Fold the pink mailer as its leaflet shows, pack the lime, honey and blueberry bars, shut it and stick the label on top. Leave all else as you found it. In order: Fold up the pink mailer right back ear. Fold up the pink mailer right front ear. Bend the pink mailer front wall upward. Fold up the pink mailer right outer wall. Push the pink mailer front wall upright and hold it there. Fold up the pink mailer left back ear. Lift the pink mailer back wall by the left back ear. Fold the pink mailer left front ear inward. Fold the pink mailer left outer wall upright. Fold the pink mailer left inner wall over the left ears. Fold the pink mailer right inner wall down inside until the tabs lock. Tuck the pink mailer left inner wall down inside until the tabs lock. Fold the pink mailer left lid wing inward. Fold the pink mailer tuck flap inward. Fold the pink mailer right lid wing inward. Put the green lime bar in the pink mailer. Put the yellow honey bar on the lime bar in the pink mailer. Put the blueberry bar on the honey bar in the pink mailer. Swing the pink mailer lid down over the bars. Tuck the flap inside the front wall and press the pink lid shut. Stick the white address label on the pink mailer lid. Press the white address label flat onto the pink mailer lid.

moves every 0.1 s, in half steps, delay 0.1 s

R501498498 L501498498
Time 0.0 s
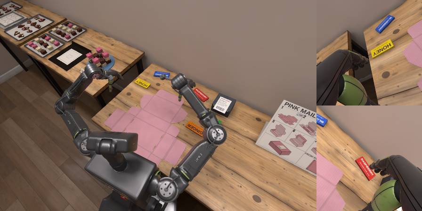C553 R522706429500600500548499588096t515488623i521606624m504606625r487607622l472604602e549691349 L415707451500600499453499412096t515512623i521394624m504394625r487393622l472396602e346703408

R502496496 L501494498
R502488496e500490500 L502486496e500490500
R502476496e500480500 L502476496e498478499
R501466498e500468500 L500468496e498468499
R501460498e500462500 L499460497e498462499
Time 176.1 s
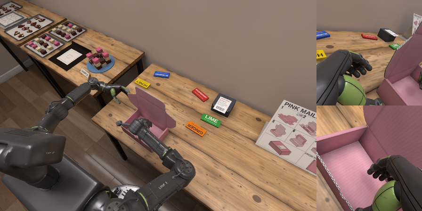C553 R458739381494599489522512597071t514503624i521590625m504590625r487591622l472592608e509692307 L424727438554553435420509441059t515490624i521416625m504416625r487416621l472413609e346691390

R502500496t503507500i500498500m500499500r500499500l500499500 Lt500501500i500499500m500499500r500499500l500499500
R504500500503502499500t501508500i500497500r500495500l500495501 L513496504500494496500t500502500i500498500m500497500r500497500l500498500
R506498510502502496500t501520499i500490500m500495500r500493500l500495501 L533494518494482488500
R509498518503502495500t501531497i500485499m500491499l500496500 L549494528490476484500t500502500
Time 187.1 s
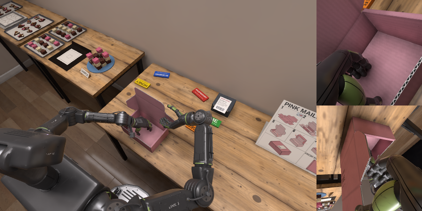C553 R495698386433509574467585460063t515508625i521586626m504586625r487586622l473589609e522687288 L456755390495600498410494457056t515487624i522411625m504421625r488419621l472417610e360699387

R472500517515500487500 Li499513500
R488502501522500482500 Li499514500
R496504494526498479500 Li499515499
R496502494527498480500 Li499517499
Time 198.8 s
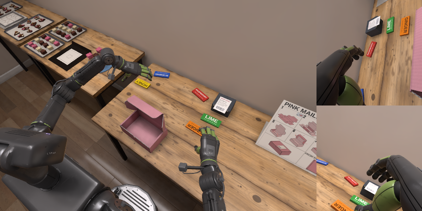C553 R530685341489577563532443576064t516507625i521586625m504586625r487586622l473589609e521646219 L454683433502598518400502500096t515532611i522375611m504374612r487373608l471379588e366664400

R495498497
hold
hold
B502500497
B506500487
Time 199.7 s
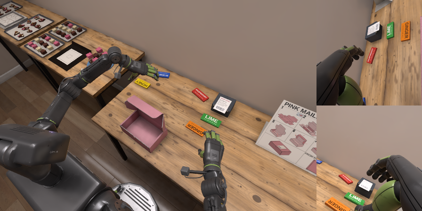C553 R536685335493577563537443573064t516507625i521586625m504586625r487586622l473589609e519647215 L467682432504598518400502507096t515532611i522375611m504374612r487373608l471379588e377664407

B534497433
B536497427
B537496426
B537496426
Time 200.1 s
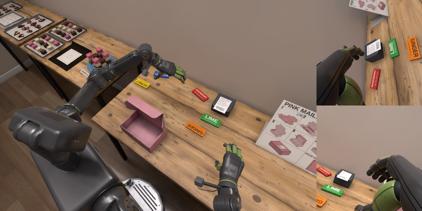C553 R554685320506577563551443565064t516507625i521586625m504586625r487586622l473589609e512647204 L505683428506598516404502526096t515532611i522375611m504374612r487373608l471379588e411664421

B536497430
B532497436
B528498444
B523498453
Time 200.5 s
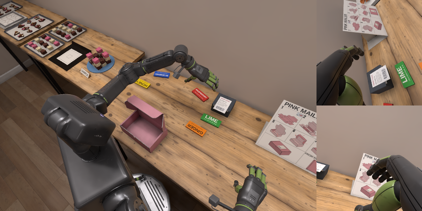C553 R569685298519577561564443552064t516507625i521586625m504586625r487586622l473589609e503646195 L544683415510598515411502546096t515532611i522375611m504374612r487373608l471378588e450664428

B517499466
B511499479
hold
hold
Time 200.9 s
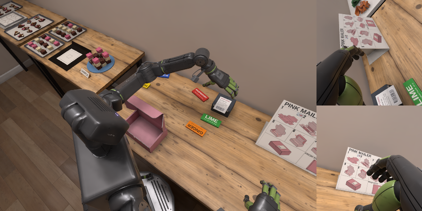C553 R574685286526577558569443545064t516507625i521586625m504586625r487586622l473589609e497646190 L562682404511598514417502556096t515532611i522375611m504374612r487373608l471378588e471664428

hold
hold
hold
hold
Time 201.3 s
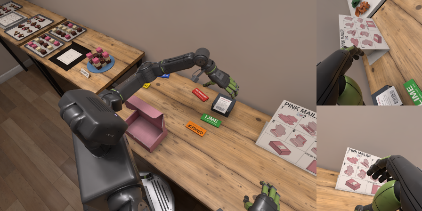C553 R573685286526577558569443545064t516507625i521586625m504586625r487586622l473589609e497646190 L562682404512598514417502556096t515532611i522375611m504374612r487373608l471378588e471664428

hold
hold
hold
hold
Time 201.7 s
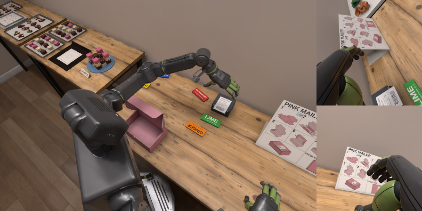C553 R574685286526577558569443545064t516507625i521586625m504586625r487586622l473589609e497646190 L563682404511598514417502556096t515532611i522375611m504374612r487373608l471378588e471664428

L498544504
L500590504
L500612504
L500606504
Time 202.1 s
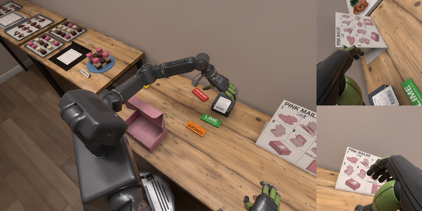C553 R574685286526577558569443545064t516507625i521586625m504586625r487586622l473589609e497646190 L563692405511598514417502556096t515532611i522375611m504374612r487373608l471378588e469669428

L498608504
L498608504
L500606504
L500602504e495538487
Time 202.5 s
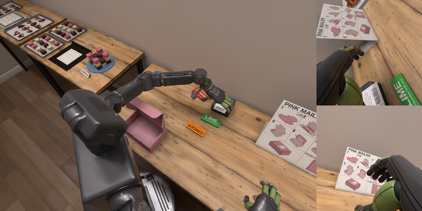C553 R574685286526577558569443545064t516507625i521586625m504586625r487586622l473589609e497646190 L563716405511598514417502556096t515532611i522375611m504374612r487373608l471378588e466680427

L500588504e497530488
L498568504500500500500
L497536501
hold
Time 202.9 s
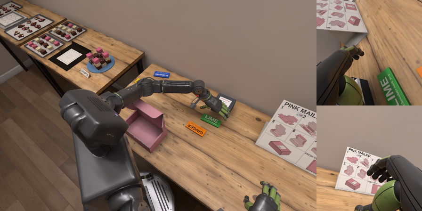C553 R574685286526577558569443545064t516507625i521586625m504586625r487586622l473589609e497646190 L563736406511598513417502556096t515532611i522375611m504374612r487373608l471378588e465688424

hold
hold
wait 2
L499496502
hold
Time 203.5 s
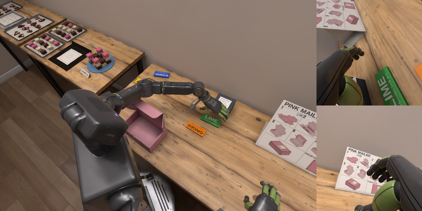C553 R574685286526577558569443545064t516507625i521586625m504586625r487586622l473589609e497646190 L563737406511598514417502556096t515532611i522375611m504374612r487373608l471378588e465688424

hold
hold
L498534504
L501570507
L499588506
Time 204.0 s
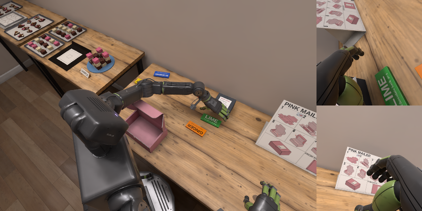C553 R574685286526577558569443545064t516507625i521586625m504586625r487586622l473589609e497646190 L564739406511598514417502556096t515532611i522375611m504374612r487373608l471378588e465689423

L498580504
L497558501
L498530499
L497510501
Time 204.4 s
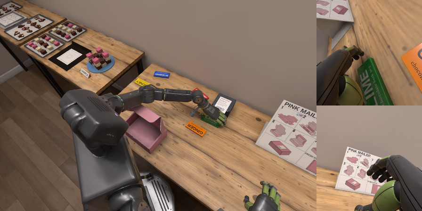C553 R574685286526577558569443545064t516507625i521586625m504586625r487586622l473589609e497646190 L564756407511598514417501556096t515532611i522375611m504374612r487373608l471378588e466696418

hold
hold
Lt500497503i500505505m500506505r500506505l501506506
Lt500490507i500512509m500512509r500513509l501511510
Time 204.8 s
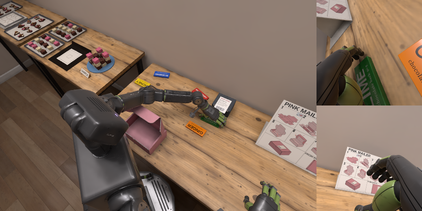C553 R574685286526577558569443545064t516507625i521586625m504586625r487586622l473589609e497646190 L564758407511598514417502556096t515532611i522375611m504374612r487373608l471378588e466696417

Lt500488508i500513509m500512509r500513509l501511510
Lt500494504i500506504m500506504r500507505l501505504
Lt500501499i499500499m500496497
Lt500499499i499501499m500496496
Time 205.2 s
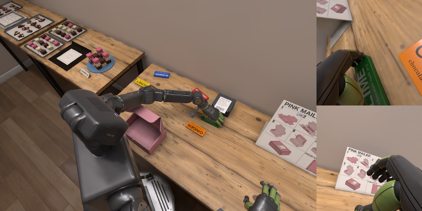C553 R574685286526577558569443545064t516507625i521586625m504586625r487586622l473589609e497646190 L564758407511598514417502556096t515526616i522384619m504385621r487385617l472389598e466696417

Lt500498500
Lt500492504i500506503m500504502r500504502l499500500
Lt500492504
Lt500493503i501507503r500503501l499500500
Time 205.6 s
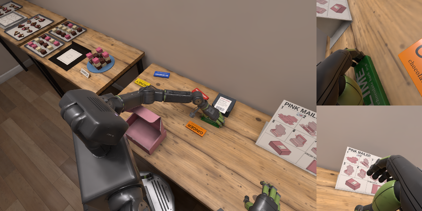C553 R574685286526577558569443545064t516507625i521586625m504586625r487586622l473589609e497646190 L564758407511598514417502556096t515525616i521385618m504382618r487385618l473392600e466696417

Lt499493503i501509504m500503502r501503501l499500500
Lt498494502m500503501r501504501
hold
Lr500504501
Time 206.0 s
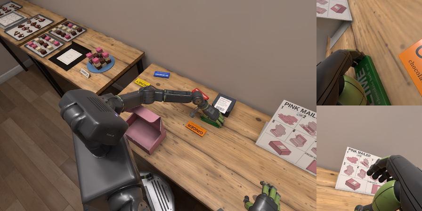C553 R574685286526577558569443545064t516507625i521586625m504586625r487586622l473589609e497646190 L564758407511598514417502556096t516522617i521385619m504385620r488386618l472395602e466696417

L497498501
L497492501
L497480501
L499454502t498495501r500503501
L499430502
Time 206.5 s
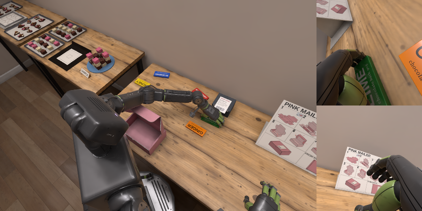C553 R574685286526577558569443545064t516507625i521586625m504586625r487586622l473589609e497646190 L564756407511598514417502556096t515522617i522385619m504385620r487386618l472395602e466696418

L497410501
L496406500t497497501e501460525
L497436501
L497478501
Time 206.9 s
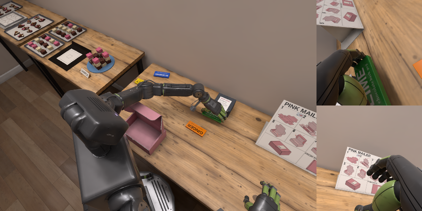C553 R574685286526577558569443545064t516507625i521586625m504586625r487586622l473589609e497646190 L564739407511598514417502556096t515521618i522384619m504385620r487385617l472395602e465689423

hold
hold
hold
hold
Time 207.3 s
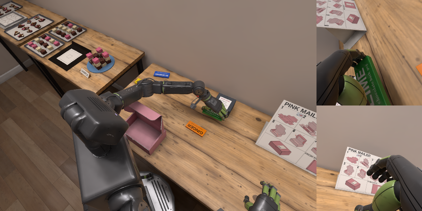C553 R574685286526577558569443545064t516507625i521586625m504586625r487586622l473589609e497646190 L564737407511598514417502556096t515522617i522385619m504385620r487386617l472394601e465688423

L497452501
L497406501t498497501i500510504r500505502
L497384501
L496390500
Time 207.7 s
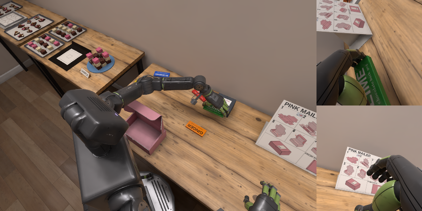C553 R574685286526577558569443545064t516507625i521586625m504586625r487586622l473589609e497646190 L564727407511598514417502556096t515522617i522385619m504385620r487386618l472394601e466684425

L496388500
L497390501
L497388501e518444504
L496392498e519440502
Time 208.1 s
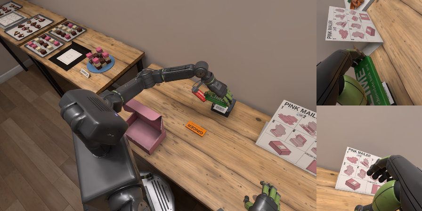C553 R574685286526577558569443545064t516507625i521586625m504586625r487586622l473589609e497646190 L564700407511598514417502556096t515523617i522385619m504385620r487386618l472394601e468674427

L496408500
L496430500
L497460501
hold
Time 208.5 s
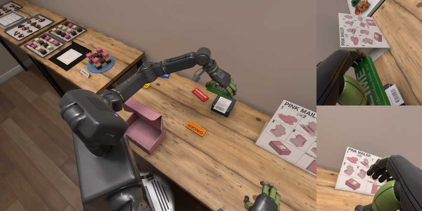C553 R574685286526577558569443545064t516507625i521586625m504586625r487586622l473589609e497646190 L564682407511598514417502556096t515523617i522385619m504385620r487386618l472394601e471664428

Lt499496501r500505502
hold
hold
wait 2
L496498500m501503501r500506502
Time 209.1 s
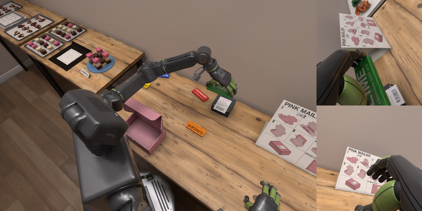C553 R574685286526577558569443545064t516507625i521586625m504586625r487586622l473589609e497646190 L564682407511598514417502556096t516522617i522385619m504385620r487386618l472394601e472663427

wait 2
L496498503
hold
B498502500
B492506500
B483513500
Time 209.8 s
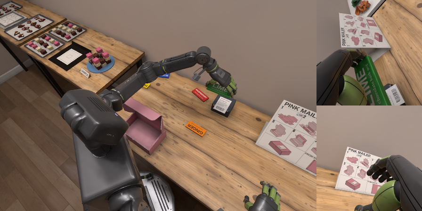C553 R574685286526577558569443545064t516507625i521586625m504586625r487586622l473589609e497646190 L564682407511598514417502556096t516522617i522385619m504386620r487386618l472394601e471663428

B474520500
B466526500
B459531501
B453535501
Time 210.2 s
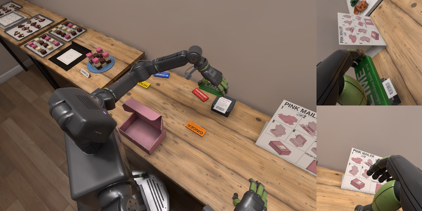C553 R562685289526577558569443545064t516507625i521586625m504586625r487586622l473589609e484646193 L551682411511598514417501556096t516522617i522385619m504386620r487386618l472394601e458663431

B450538500
B449539500
B448540500
B448539500
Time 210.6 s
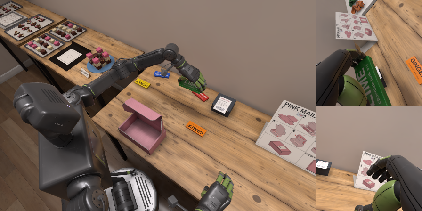C553 R535685296526577558569443545064t516507625i521586625m504586625r487586622l473589609e459646200 L524682417511598514417502556096t516522617i522385619m504386620r487386618l472394601e433663438

B451537500
B456534501
B461530501
B468524500
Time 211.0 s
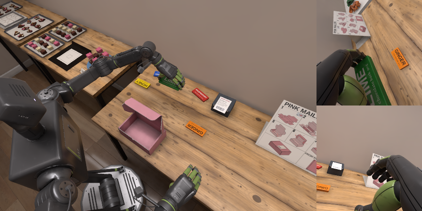C553 R508685303526577558569443545064t516507625i521586625m504586625r487586622l473589609e433646207 L498682424511598514417502556096t516522617i522385619m504386620r487386618l472394601e407663444

B476518500
B485512500
B493505500
hold
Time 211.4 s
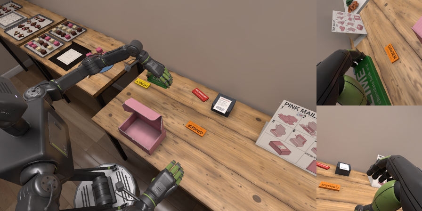C553 R494685307526577558569443545064t516507625i521586625m504586625r487586622l473589609e420647211 L484682428512598513417502556096t516522617i522385619m504386620r487386618l472394601e393663447

hold
hold
hold
hold
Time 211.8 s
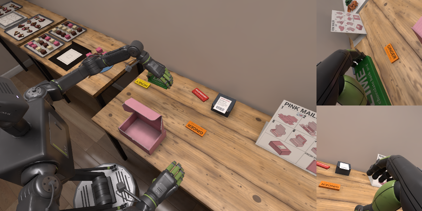C553 R496686306525577558569443545064t516507625i521586625m504586625r487586622l473589609e419647210 L486683427511598514417501556096t516522617i522385619m504386620r487386618l472394601e393663447

hold
hold
hold
hold
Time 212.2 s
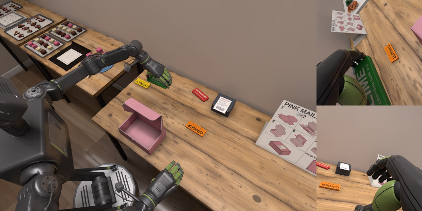C553 R495685306526577558569443545064t516507625i521586625m504586625r487586622l473589609e419646210 L484682428511598514417502556096t516522617i522385619m504386620r487386618l472394601e393663448

L469498463
L440498427500502500500
L427498412500504500500
L428496410
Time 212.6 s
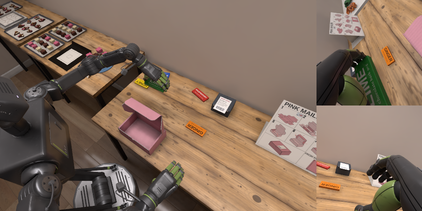C553 R495685306526577558569443545064t516507625i521586625m504586625r487586622l473589609e419646210 L479683420511598514417501556096t516522617i522385619m504386620r487386618l472394601e390665449

L432498412500502500500t496496501i501510504m499503501
L433500412500504500500
L433500412
L431502413497504501500e506498496
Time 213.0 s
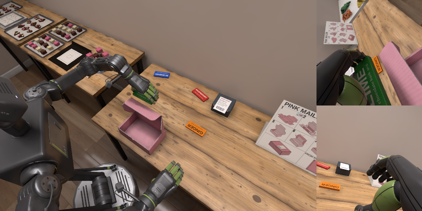C553 R495685306526577558569443545064t516507625i521586625m504586625r487586622l473589609e419646210 L464682400512598514419502558096t515522617i522385619m504386620r487386618l472394601e387667451

L434518417
L441538425499504502500
L462568450
L480592477500502500500
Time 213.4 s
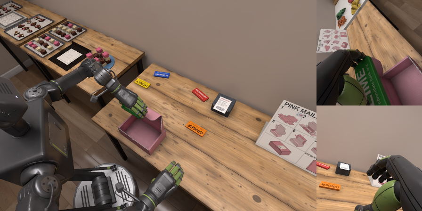C553 R495685306526577558569443545064t516507625i521586625m504586625r487586622l473589609e419646211 L450687382512598513420502560096t515522617i522385619m504386620r487386618l472394601e388669449

L493606497500504500500
L500610504
L503608508500504500500
L503606508
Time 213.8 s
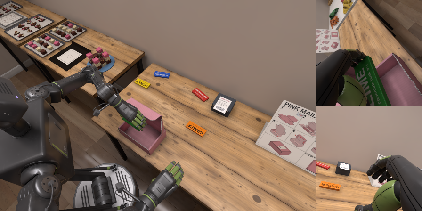C553 R495685306526577558569443545064t516507625i521586625m504586625r487586622l473589609e419647211 L449709379512598513422501562096t515522617i522385619m504386620r487386618l472394601e383681449

L502590505
L502568505498502499500
L500534504t498496501i500510504m500503501
hold
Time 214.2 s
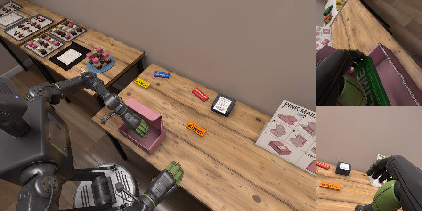C553 R495685306526577558569443545064t516507625i521586625m504586625r487586622l473589609e419647211 L449729380512599512423501564096t515522617i522385619m504386620r487386618l472394601e377691448

L497498501
hold
L498506499
L501544498501498498500
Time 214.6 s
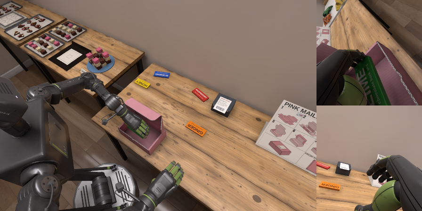C553 R495685306526577558569443545064t516507625i521586625m504586625r487586622l473589609e419647211 L450731380512599512423502564096t515522617i522385619m504386621r487386618l472394601e376691448

L504584497501496498500
L504606500500496500500e485540480
L503602504500496500500
L500572504
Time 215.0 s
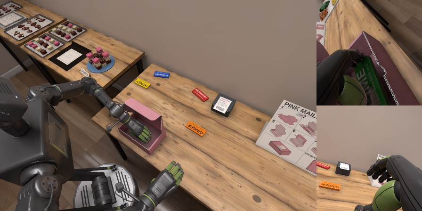C553 R495685306526577558569443545064t516507625i521586625m504586625r487586622l473589609e419647211 L451749380512598513421502562096t515522617i522385619m504386621r487386618l472394601e374698444

L499538502t502498501i500508503r500504501
L498512499t499499500i500503501m500501500r500501501l500499500
Lt499501499i500499499m500499499r500499499l500499499
L496502500t499503498i500497498m500496498r500496498l500497498
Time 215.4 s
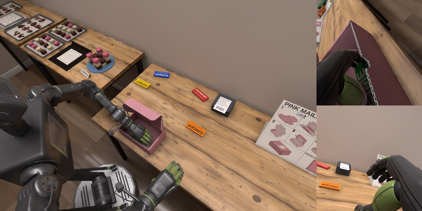C553 R495685306526577558569443545064t516507625i521586625m504586625r487586622l473589609e419647211 L451757380512598513421502561096t516523617i522384619m504385620r487386618l472394601e372702442

Lt499505497i500496497m500495496r500496497l500495496
Lt500507495i500493494m500493495r500492493l500489491
Lt499506496i500495496r500493494l500492493
Lt500502499i500497498r500495496
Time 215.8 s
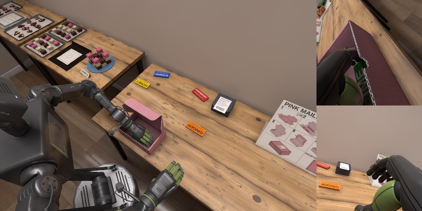C553 R495685306526577558569443545064t516507625i521586625m504586625r487586622l473589609e419647211 L451757380512598513421502561096t515529613i522378614m504379616r487380613l472388596e372702442

Lt500499500l499496496
Lt500498501i500501501l499496496
hold
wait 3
L499470502
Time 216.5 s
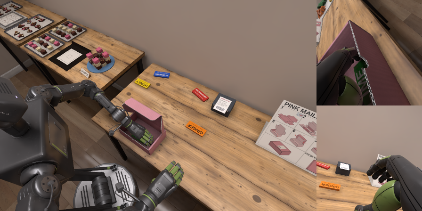C553 R495685306526577558569443545064t516507625i521586625m504586625r487586622l473589609e419647211 L451757380512598513421502561096t515529613i522378614m504377615r487376611l472383592e372702442

L497444501i500502501m500501500r500501501l500498499
L495436496500496500500t501499501i500501501m500501501
L492440494498490499500t501500500i500502501m500501500r500502502l500500499
L493440492498488499500t500497502i500503501
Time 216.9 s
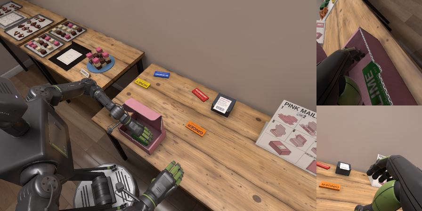C553 R495685306526577558569443545064t516507625i521586625m504586625r487586622l473589609e419647211 L451748380512598513420502560096t515528613i521379614m504378615r487377611l472382591e374699443

L492442494498488499500t500498501i500502501m500502502r500502501l500501501
L489442490498488499500t500497501i500502501m500501500
L486444487498488499500t500499501i500500501m500502502r500502501l500500501
L485444486500490500500t500498501m500501500l500501501e523484498
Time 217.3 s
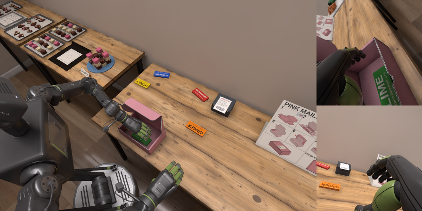C553 R495685306526577558569443545064t516507625i521586625m504586625r487586622l473589609e419647211 L449736378511599513415503553096t515526615i521381616m504379616r487379613l472383592e376698444

L485442486499490502500t500499501i500501501m500502502r500502501l500502502
L487440489497488501500t500497502m501500500r500501501
L489440495498488499500t500499501i500502501m500502502r500502501
L490440497498490499500t500499500i500502501m500500499r500501501l500501501
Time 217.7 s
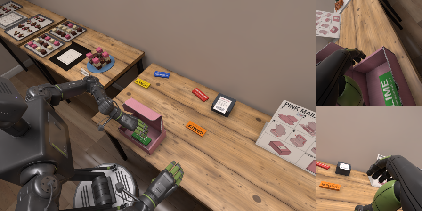C553 R495685306526577558569443545064t516507625i521586625m504586625r487586622l473589609e419647211 L446724375510599512411503545096t515524616i521382617m504381617r487381614l472384594e381694443

L490440497498490499500t500495502i500504502m500501501r500502501l500502501
L490440497500488500500t500499500i500499500r500501501
L491438496500488500500t500499501i500501501m500501501r500502501l500501501
L492440498497488501500t500503499m500503502r500501501
